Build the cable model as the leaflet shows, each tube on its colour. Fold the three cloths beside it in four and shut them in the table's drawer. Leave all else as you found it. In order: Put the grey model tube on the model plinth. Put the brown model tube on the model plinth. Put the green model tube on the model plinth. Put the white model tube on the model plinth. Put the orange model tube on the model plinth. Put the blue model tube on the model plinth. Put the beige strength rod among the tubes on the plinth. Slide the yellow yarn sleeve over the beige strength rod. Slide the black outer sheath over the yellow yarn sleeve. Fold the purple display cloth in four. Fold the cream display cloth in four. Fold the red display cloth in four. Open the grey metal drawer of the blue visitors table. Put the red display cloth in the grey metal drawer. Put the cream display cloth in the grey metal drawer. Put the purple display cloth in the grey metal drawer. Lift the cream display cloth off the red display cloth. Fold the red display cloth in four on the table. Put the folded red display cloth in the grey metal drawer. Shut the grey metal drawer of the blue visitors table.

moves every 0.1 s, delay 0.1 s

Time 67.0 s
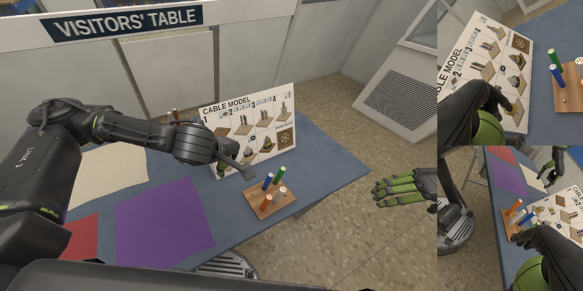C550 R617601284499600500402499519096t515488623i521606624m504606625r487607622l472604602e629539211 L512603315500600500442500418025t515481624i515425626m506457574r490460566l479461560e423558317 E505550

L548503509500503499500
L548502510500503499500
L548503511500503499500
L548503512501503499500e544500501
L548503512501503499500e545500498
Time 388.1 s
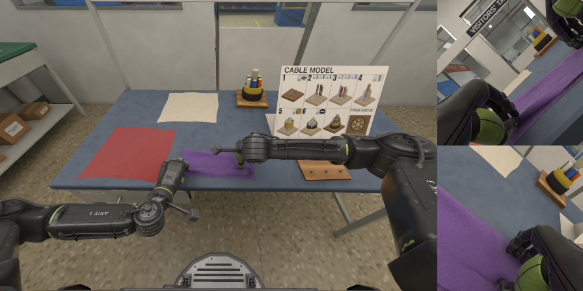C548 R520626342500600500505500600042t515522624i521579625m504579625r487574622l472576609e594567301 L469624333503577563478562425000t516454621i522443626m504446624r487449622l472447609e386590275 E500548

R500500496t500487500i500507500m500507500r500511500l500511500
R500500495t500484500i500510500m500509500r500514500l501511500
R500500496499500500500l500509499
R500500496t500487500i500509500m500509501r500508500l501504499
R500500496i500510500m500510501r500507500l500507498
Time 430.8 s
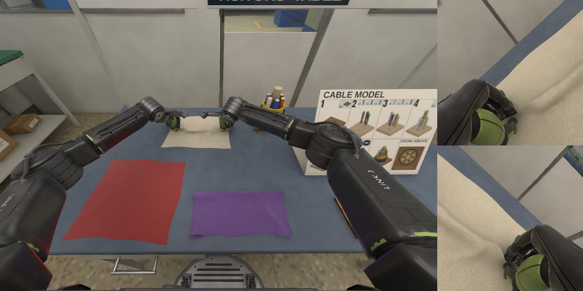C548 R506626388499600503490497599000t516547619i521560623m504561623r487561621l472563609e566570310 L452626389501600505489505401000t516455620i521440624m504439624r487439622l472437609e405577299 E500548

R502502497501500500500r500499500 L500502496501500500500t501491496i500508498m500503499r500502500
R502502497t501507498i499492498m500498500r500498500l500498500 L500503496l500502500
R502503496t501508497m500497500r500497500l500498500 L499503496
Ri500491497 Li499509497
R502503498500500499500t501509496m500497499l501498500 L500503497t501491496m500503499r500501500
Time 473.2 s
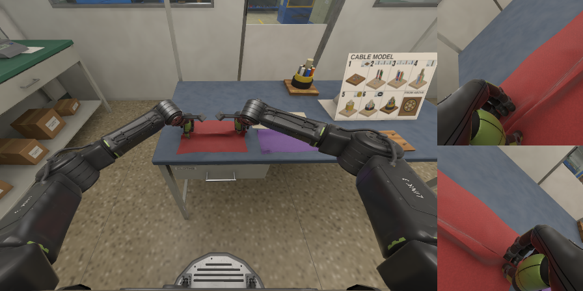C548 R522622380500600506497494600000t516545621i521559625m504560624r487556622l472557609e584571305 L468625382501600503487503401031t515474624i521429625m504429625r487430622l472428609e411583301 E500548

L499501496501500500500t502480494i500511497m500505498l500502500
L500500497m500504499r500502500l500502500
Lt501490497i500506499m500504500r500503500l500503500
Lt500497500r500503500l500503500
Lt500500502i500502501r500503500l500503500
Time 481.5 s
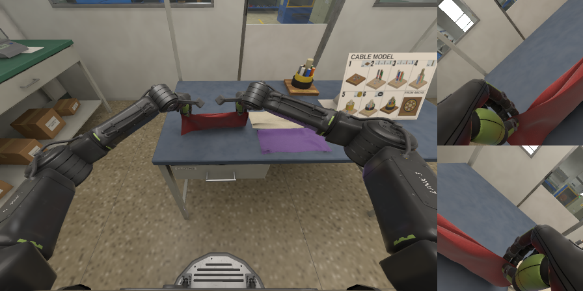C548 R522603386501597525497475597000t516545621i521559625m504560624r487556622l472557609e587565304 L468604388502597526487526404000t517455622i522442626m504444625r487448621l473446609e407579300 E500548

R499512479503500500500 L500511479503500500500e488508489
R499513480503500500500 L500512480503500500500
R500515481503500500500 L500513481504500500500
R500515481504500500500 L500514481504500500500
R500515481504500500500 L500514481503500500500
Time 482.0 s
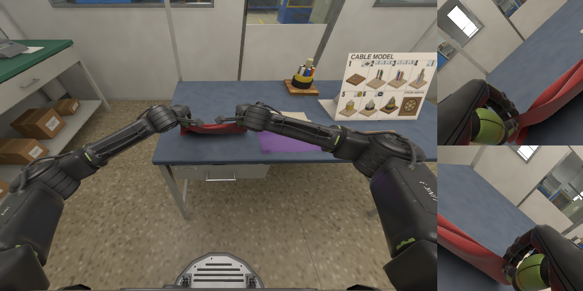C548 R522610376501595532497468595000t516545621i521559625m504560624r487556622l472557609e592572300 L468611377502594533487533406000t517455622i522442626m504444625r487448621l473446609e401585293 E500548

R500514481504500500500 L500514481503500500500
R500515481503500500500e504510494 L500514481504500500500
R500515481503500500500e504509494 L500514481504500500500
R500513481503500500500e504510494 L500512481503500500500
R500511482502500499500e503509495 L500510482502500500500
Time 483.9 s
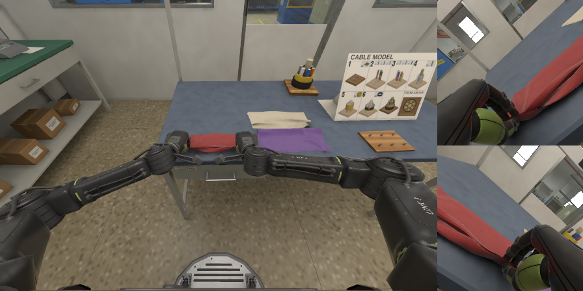C548 R521624358501592539497461592000t516545621i521559625m504559624r487556622l472557609e596581295 L467623359502592540487540409000t517455622i522442626m504444625r487448621l473446609e394593282 E500548

R501495496497499500500t499494501i500500499m500502500r500506500l500506500 L500496496496500501500t498511502i499498500m500495501r500492500l501493500
R500495495496499500500t499485503i500504500m500504501r500509500l500509500 L500496495496500500500t498515502i500495500m500492501r500492500l500491500
R500495495495500500500t499483503i500507501m500506501r500509500 L500495495496500500500t498515502i500494500r500493500l500493500
R500494494494500500500t499485502i500508501m500507500r500507500l500507500 L499494495495500500500t499511501i500493500m500493500r500492500l500492500
R500492493493500500500m500505500r500505500l500505500 L499492494494500500500t500505500i500496500m500496500
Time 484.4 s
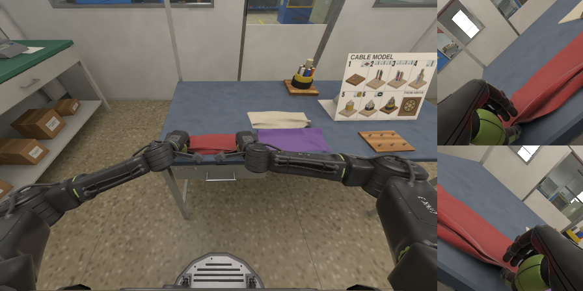C548 R522622356501595532497468595018t515531624i521564625m504564625r487565622l472566609e596579295 L467621357501594533487533406019t515470624i521437625m504436626r487438621l472435609e394591284 E500548

R501488493493500501500t500495500i500504500m500505500r500505500l500506500 L499489493493500500500t500505500i500495500m500495500r500493500l500494500
R503484495493500501500t500495500i500505500m500505500r500505500l500505500 L498485494493500500500i500496500m500496500l500495500
R504481496493500500500m500504500r500504500l500504500 L497482495493500500500t500504500i500495500m500495500r500495500l500495500e497485508
R505481496493500500500t500495500i500505500m500504500r500504500l500504500 L496481496493500500500t501504500i500496500m500496500r500496500l500496500
R509481497495499500500m500503500e507484500 L493482496494500500500t501504500i500496500m500496500r500496500l500496500
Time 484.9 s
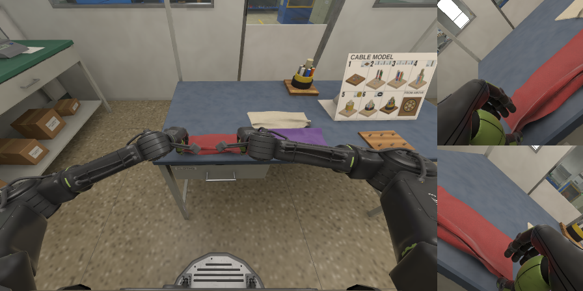C548 R523615352500598520496480598034t515522624i521571625m504572625r487572622l472574609e598573296 L466615354501598521487521403032t514477624i521430625m504429626r487429621l473427609e393585287 E500548

R512483497496498500500t500496500i500504500m500504500r500504500l501504500 L490482496495501500500t500505500i500496500m500496500r500496500l500496500
R514484496497497500500 L488484496496501500500
R516485496498497500500t500496500i500503500m500503500r500504500l500504500 L487484496498501500500t500504500i500496500m500496500r500496500l500496500
R516485497498497500500m500502500 L486485496498501500500
R515485497497496500500t500497500i500503500m500503500r500503500l500503500 L486485496497502500500t500503500i500496500m500497500r500497500l500497500
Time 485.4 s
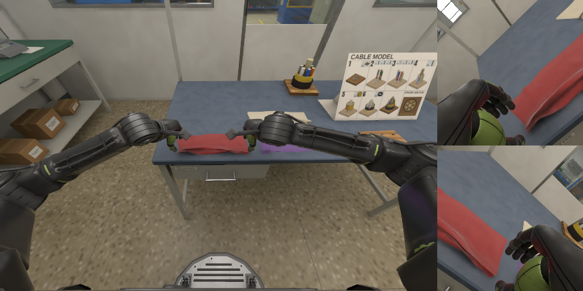C548 R530606350499599514492486599044t515517624i521576625m504576625r487577622l472579610e605566292 L460606352501599514485514402044t515482624i521424625m504423626r487423621l472421609e388579285 E500548

R514486498 L487487497i500498500r500498500l500498500
R513488498498497500500t500498500i500503500m500502500r500502500l500502500 L489489497498501500500t500503500i500498500m500498500r500498500l500498500
R510491497 L491490498r500498500
R508492498499498500500t500498500m500501500l500501500 L492491498499500500500i500498500l500498500
R506494498m500501500r500501500 L494493498499500500500l500499500
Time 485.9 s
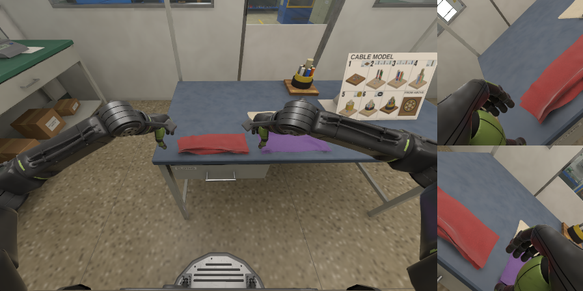C548 R536601350499599510487490599050t515515624i521580625m504579625r487580622l472582610e610563289 L454601351502599510483510402050t515486624i521421625m504421626r487420621l472418609e385576283 E500548

R505495499499499500500 L496495498499501500500i500499500
hold
R501498499
hold
L500499499
R500499500
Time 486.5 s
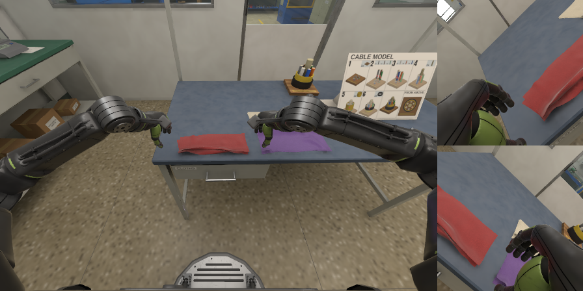C548 R538599349499600509486491599052t515513624i521580625m504580625r487581622l472582610e611562287 L452599350502600509482509402051t515486624i521420625m504420626r487420621l472417609e384574282 E500548

R498500502 L502500502500499501500
R496502505t500501500 L504502505i500501500
R494505510 L507504509499498500500
R491506514499499500500t501502500i500499500r500499500l500499500 L509506511499497500500t500499500r500501500l500501500
R489507517t500501500m500499500 L511507514499496500500
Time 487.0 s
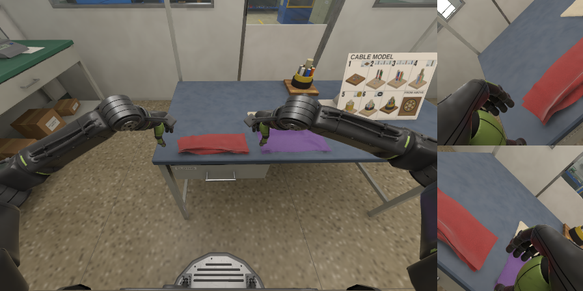C548 R535601354499600508485492599051t515514624i521580625m504580625r487581622l472582610e608563291 L455601354501600507485507401051t515486624i521420625m504420626r487420621l472417609e388576286 E500548

R488509519499499500500m501500500e483501514 L512508517500496500500m500501500l500501500
R487510520t500505500i500497500m500498500 L514509518500496500500i500501500l500501500
R486509521500499499500t500501500i500499500m500499500r500499500l500499500 L514509518500496500500t500499500r500501500l500501500
R486509521t501505500i500497500m500498500 L514509518499495501500t500494500i500503500m501502500
R487509521500499500500t500499500i500499500m500499500r500498500 L513509518499495501500t500499500i500501500m500501500r500501500l500501500
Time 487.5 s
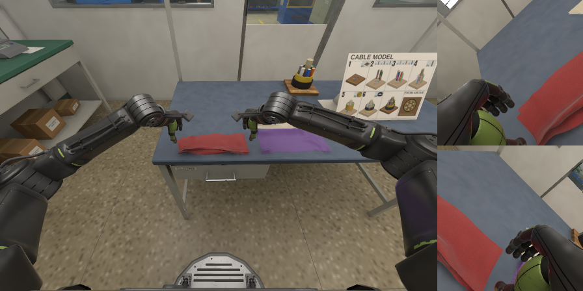C548 R528607365499600506483494598046t515517624i521578625m504579625r487579622l472581610e598565298 L462607364500600506493506400048t515484625i521422625m504421626r487421621l472419609e398579294 E500548

R488511520 L513511518500497500500t500495499i500503499m500502499r500501500
R489513519500499500500m500499500l500499500 L512513516500498500500t500501500i500501500r500501500l500501500
R490514516 L510513513
R493513513t500501500i500499500 L507512511501499500500r500501500l500501500
R495510511t500501500i500500499 L505511509
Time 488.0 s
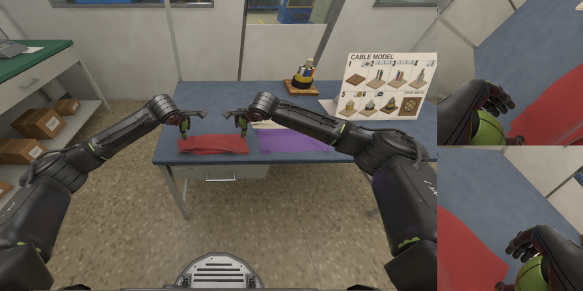C548 R522614375499600505482495598046t515516624i521577625m504577625r487578622l472580610e590569302 L468614372499600505497505400044t515483624i521423625m504424625r487422621l472420609e407582299 E500548

R495509508i500501500 L505509507501500500500e506501503
R496507506i500501500 L504506505
R498504504 L503503503
R499501502
L500500499
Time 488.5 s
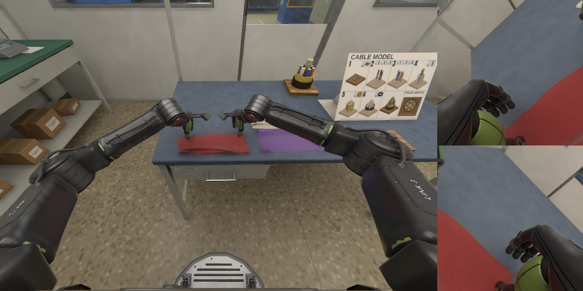C548 R521618378499600505482495598045t515517624i521577625m504577625r487578622l472580610e586570303 L470617375499600505497505400045t515483624i521424625m504424625r487422621l472420609e409582300 E500548

L500499499
hold
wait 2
R501500499 L500501499
R501503499499500500500 L500503499
R500506500 L500506500
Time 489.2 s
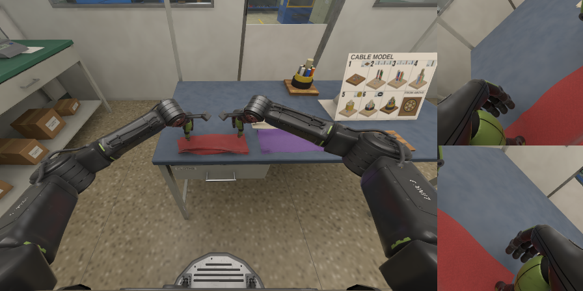C548 R521619378499600505482495598045t515517624i521577625m504577625r487578622l472580610e586571303 L470618375499600506497506400045t515483624i521424625m504424625r487422621l472420609e409583300 E500548

R499507500499500500500 L500507500499500499500
R500508500 L500508500
R500508500499501500500e497500501 L500507500
R500507499 L500506500
R500504499499500500500 L500505499499501500500
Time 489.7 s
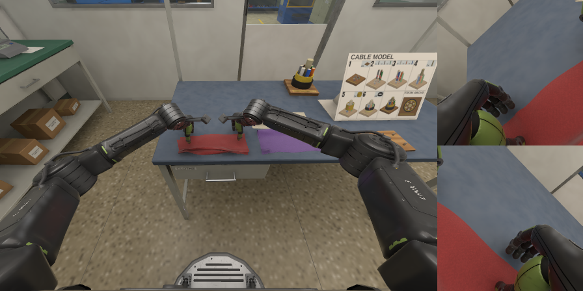C548 R521623379499600503483497598045t515517624i521577625m504577625r487578622l472580610e585572304 L470623376500600504497504400045t515483624i521424625m504424625r487422621l472420609e410585299 E500548

R501504499 L500504499
R501502500 L501502499500500500500
hold
R500499499 L500499499
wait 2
R500500499
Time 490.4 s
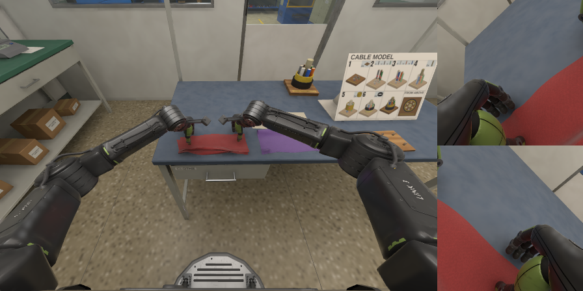C548 R521625379499600502483497598045t515517624i521577625m504577625r487578622l472580610e585572304 L470624376500600504497504400045t515483624i521424625m504424625r487422621l472420609e410585299 E500548

L500500499
R500501499 L500501499
L500501499
R500501499 L500500500
Rt500499500 L500501499
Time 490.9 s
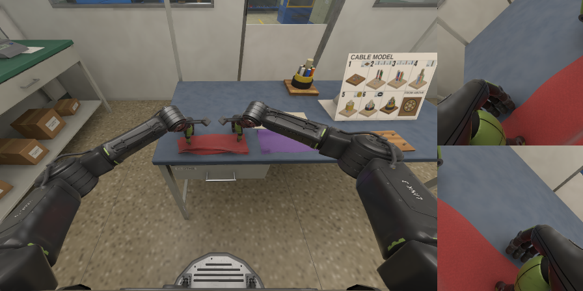C548 R521625379499600502483497598045t515517624i521577625m504577625r487578622l472580610e584573304 L470625376500600504497504400045t515483624i521424625m504424625r487422621l472420609e410585299 E500548

R500501499 L500501499
hold
Rt500499501
hold
hold
Rt501499500
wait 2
Rt500503500i500499500r500494500l500494500 Lt500497500i500501500r500506500l500506500
R501502497t501510499i500496500m500498500 L500501498t501491499i500504500m500501500
R501501496t500501500i500499500m500499500 L500501496t500497500i500501500m500500501
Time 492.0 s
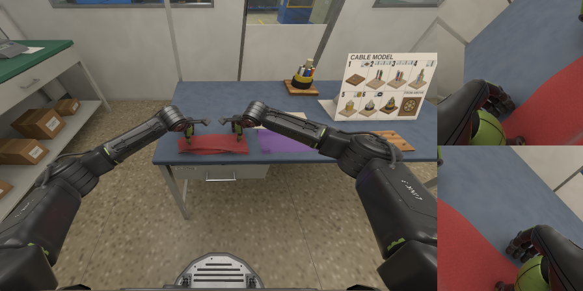C548 R521625379499600502483498598043t515519624i521576625m504577625r487574622l472575610e584573304 L470625376500600504497504400042t515481624i521425625m504424625r487427621l472425609e410585299 E500548

R501501496t501508499i500496500m500497500r500497500l500498500 L500500496t501490498i500505499m500503500r500503500l501503500
R501501497501500500500t500501500i500496500m500496500 L500500497501500500500t500499500i500504500m500505500r500501500l501501500
R501500497502500500500m500495500 L500500497502500500500
R501500496t500502501i500496500m500495500r500498500l500497500 L500500496503500500500t500500501i500503500m500505500r500502500l500502500
R501500496502500500500t500501500i500499500m500499500r500496500l500496500 L500501496t500498500i500501500m500501500r500504500l500504500
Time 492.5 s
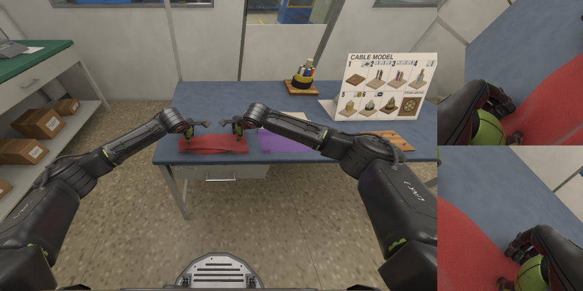C548 R521625378499600504482496598031t515525624i521571625m504571625r487570622l472573610e586573303 L470625375501600506497506400031t515475624i521430625m504429625r487429621l473427609e409586298 E500548

R501501496502500500500t501510498i500494499m500498499r500496500l500495500 L500501495502500500500t501490498i500506499m500502499r500504500l500504500
R501501496502500500500t502518495i500489498m500495499r500496500l500496500 L500501496t501482495i500510498m500505499r500504500l500504500
R501501496502500501500t501515496i500491498m500495499 L500501496501500500500t502481494i500511497
R501500497t499496502i500499501m500497501 L500500497501500500500t501485496i500509498m500505499r500503500l500503500
R501499497501500500500t499491504m500501501r500496500l501496500 L500499497i500506499m500505499r500504500l500504500
